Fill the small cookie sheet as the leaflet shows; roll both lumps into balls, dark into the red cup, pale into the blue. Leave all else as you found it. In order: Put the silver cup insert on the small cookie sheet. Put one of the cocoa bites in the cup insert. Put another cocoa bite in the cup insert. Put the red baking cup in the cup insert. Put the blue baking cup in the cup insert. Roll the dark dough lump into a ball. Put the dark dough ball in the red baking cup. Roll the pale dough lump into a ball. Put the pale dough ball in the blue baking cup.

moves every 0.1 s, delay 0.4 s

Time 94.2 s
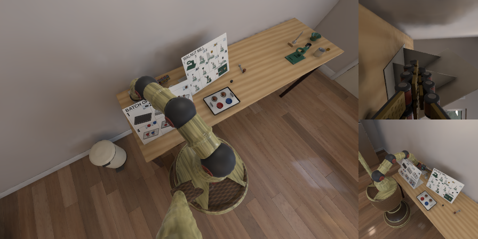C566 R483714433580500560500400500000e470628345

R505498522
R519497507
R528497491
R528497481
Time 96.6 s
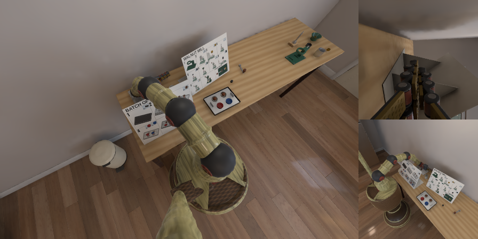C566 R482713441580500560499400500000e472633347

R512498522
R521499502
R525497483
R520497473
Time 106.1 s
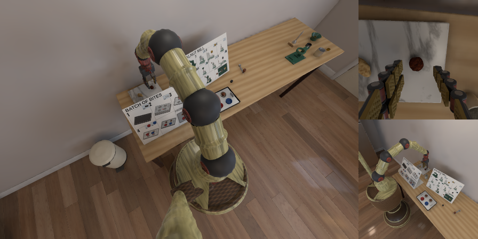C566 R452715419501600500581499558051e494580347

R500507500500508501500
R500508500500507501486
R501509499
R501509499
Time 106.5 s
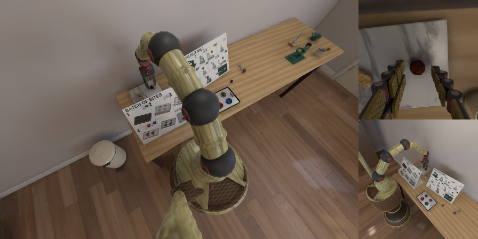C566 R452719419500600500589500546041e493582348

R501505499501500500500
hold
hold
hold
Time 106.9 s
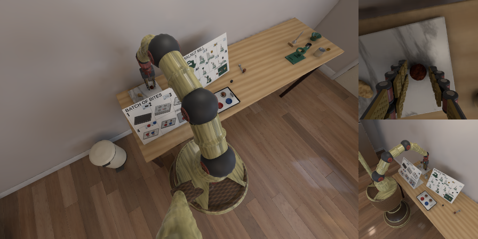C566 R451723419500600499593500537031e493585349

hold
R501499500
hold
R501498500
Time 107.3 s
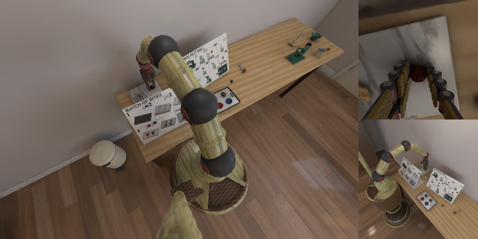C566 R451724419500600500593500537028e492586349

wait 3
R503485499
R507472499
R518461499500499500500
R532461496499497500500
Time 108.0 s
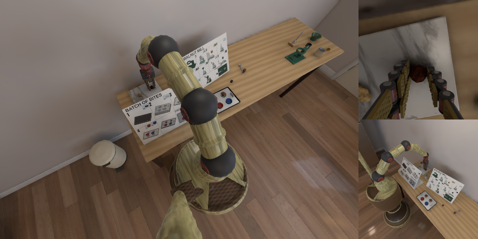C566 R451725420500600500593500537028e492586349

R541464496500496500500
R546468496500496500500
R547470496499497500500
R547471496499497499500
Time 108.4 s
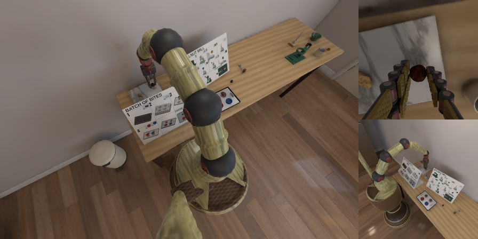C566 R455715419500600500593500538028e496579347

R547471496499496499500
R548470495499496499500
R548470495500496499500
R548471495500496499500
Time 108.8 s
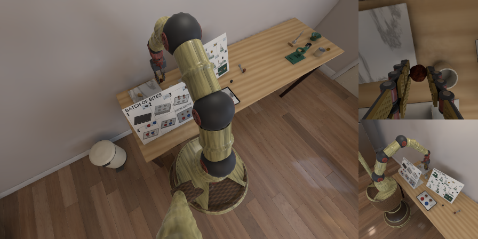C566 R475700418499600501590501543028e507566342

R549474494499497499500
R550479492499497499500
R552485489500496499500
R552490487500496499500
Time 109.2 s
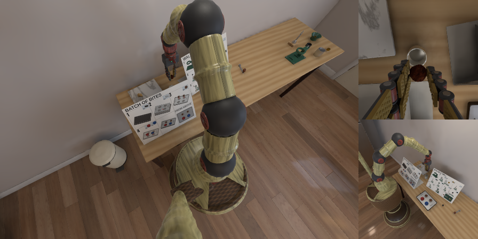C566 R494688416499600501587500549028e518555335

R552498483500496499500
R551505481499497499500
R548513479499497499500
R546517478500496499500
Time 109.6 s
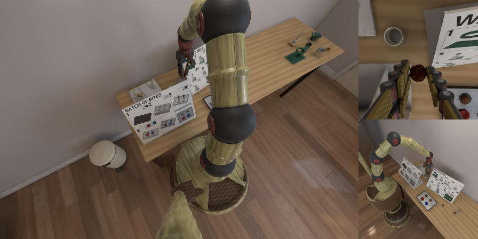C566 R515680412499600501585500553028e529548329

R544522477500496499500
R542524476500496499500
R540526475500496499500e517505507
R540525476500497499500
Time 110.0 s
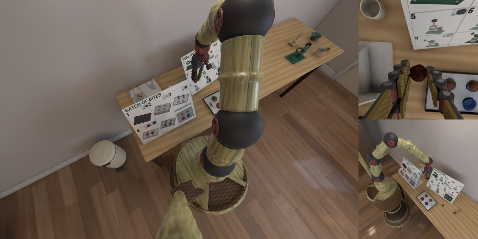C566 R536684404499600500582501557028e538545324

R541525476500497499500
R541527475500496499500
R540525476500496499500
R538524477500497499500
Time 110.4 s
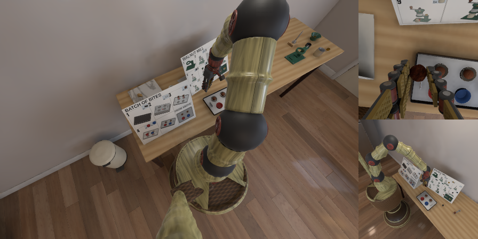C566 R552694395499600500579501562028e545547324

R532520480500497499500
R524515485
R512507492
R503501496
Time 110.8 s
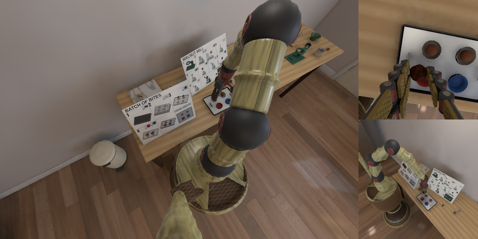C566 R569706385499600500575501566028e555551326

hold
hold
hold
hold
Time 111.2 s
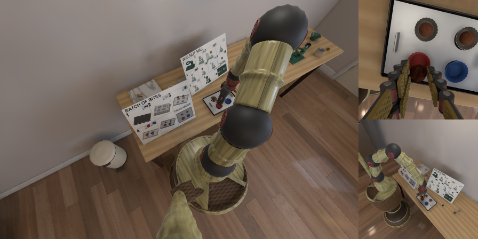C566 R579713379499600500574501568028e561554327

hold
R499498499
hold
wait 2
R500509499e500511504
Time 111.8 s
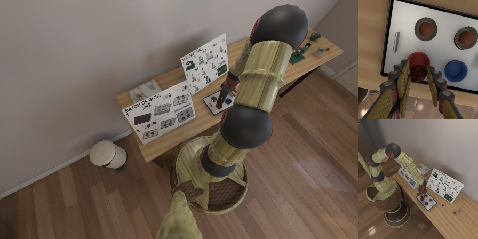C566 R579713379499600500574501568028e561554327

R501519499
R501522498
R501516500501500499500
R500514498
R499509498501500500507
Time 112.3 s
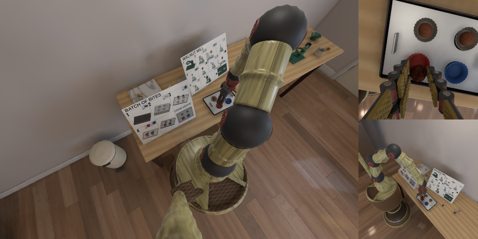C566 R580714379500600500574501568028e561553328

R498504497
R497501496500500500500
hold
hold
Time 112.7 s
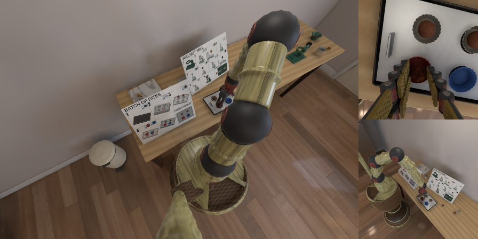C566 R580722379500600500574500568028e563559332

R498501497
hold
hold
hold
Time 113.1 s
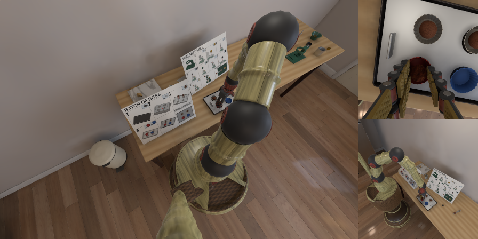C566 R579722379500600500574500568030e563560332

R499500498
R499499498
hold
hold
hold
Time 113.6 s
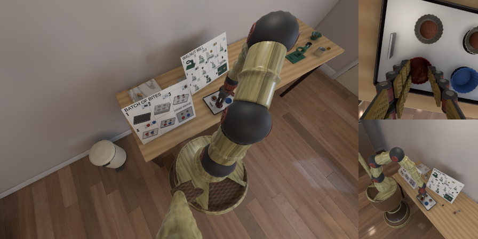C566 R579722379500600500574500568034e563560332

hold
hold
hold
hold
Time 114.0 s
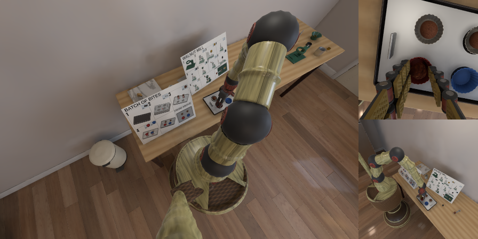C566 R579722379500600500574500568034e563559332

hold
hold
hold
hold
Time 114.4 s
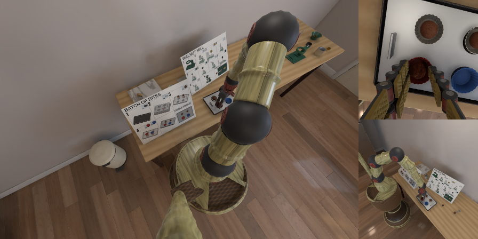C566 R579722379500600500574500568034e563559332

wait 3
R499499498500500500507
R498499497500500500511
R497499496
R497500496500499499515
R497500496502500498500
R497500496503500497515
R497500496503500496500
R497500496503500497500
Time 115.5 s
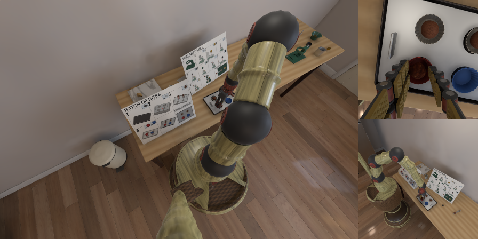C566 R579722378500600500574500568034e562559332

R498500497502500498500
hold
hold
hold
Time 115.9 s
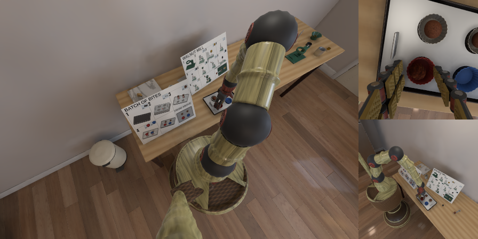C566 R578722377504600503573494568051e560559331

R497485499
R494471501500501501511
R482463508500506501500
R468465515500511501500
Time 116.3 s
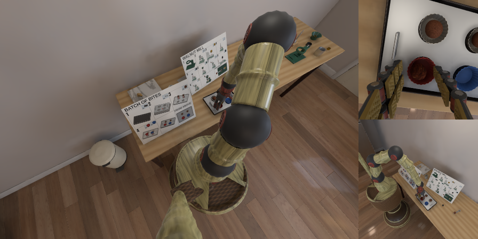C566 R578722377506600505573492568051e559558330

R458472521500514501500
R453479524499516502500
R452484525499517502500
R451484526500516502500
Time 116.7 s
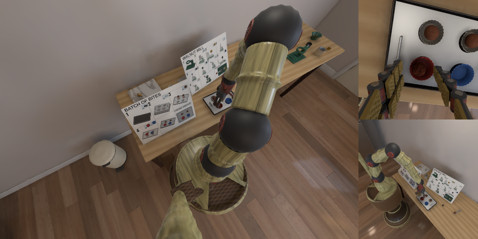C566 R574713378506600505576492565051e556552325

R451485524500516502500
R451484524500516502500
R451484524501516503500
R450486523501516503500
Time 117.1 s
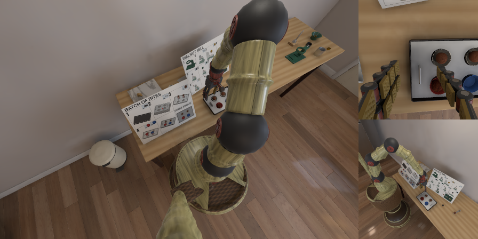C566 R556704389506600503588493546062e546549325

R449487522500517502500
R448490519500517502500
R446493516500516503500
R445496511500516503500
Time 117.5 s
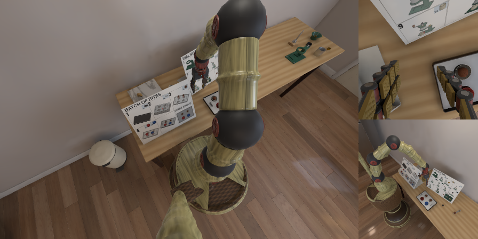C566 R535698399505600502597495524062e536550328

R445499508500516502500
R444502504501516502500
R445506499500515502500
R445508496500513502500
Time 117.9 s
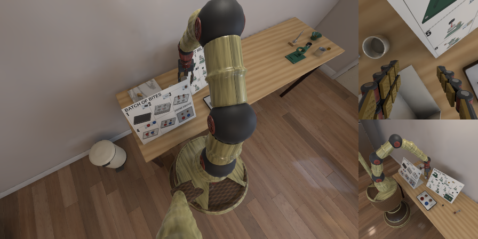C566 R513694408503600500600497499062e527553332

R446510494501508502500
R447512492
R447513491
R447513492
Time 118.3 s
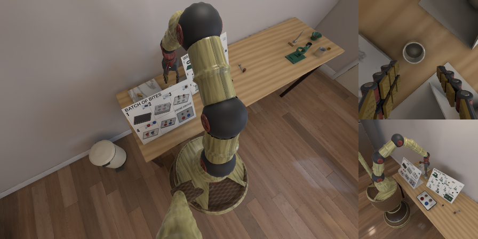C566 R490696410502600500597498476062e516557335

R448513491
R448513491
R448513491
R450512491
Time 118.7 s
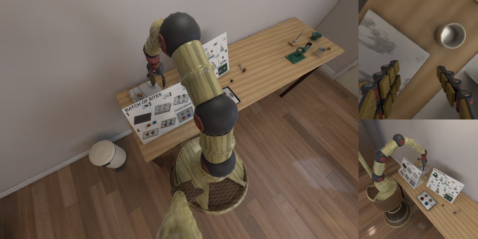C566 R466701408501600500595499469062e504563336

R459510493
R470507495
R484503497
hold
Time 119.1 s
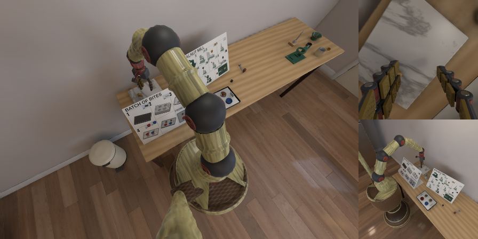C566 R444707404502600500595499469062e491571337

hold
hold
hold
hold
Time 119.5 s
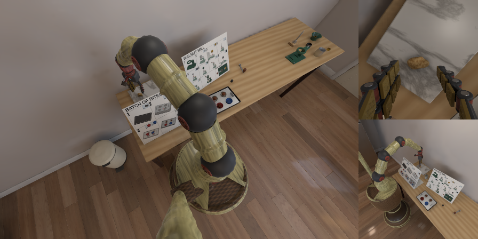C566 R430711402501600500595499469062e484577336

hold
R502498500
hold
hold
hold
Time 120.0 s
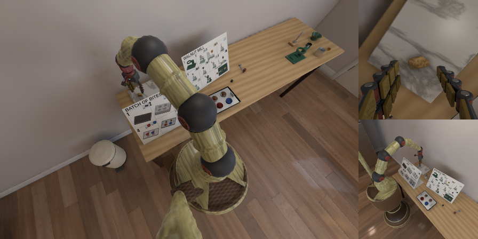C566 R430711402501600501595500469062e483577337

R502509499499496501497
R503519500499493501500
R503524500500492500500
R502521500501493500485
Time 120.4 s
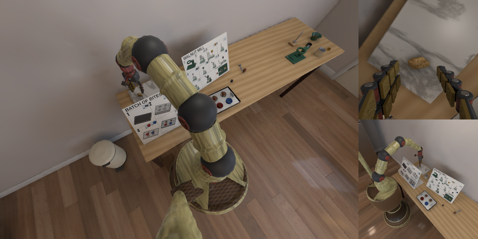C566 R430711402501600501595500469062e483577337

R502517499
R502512499500499501500
R501505500
hold
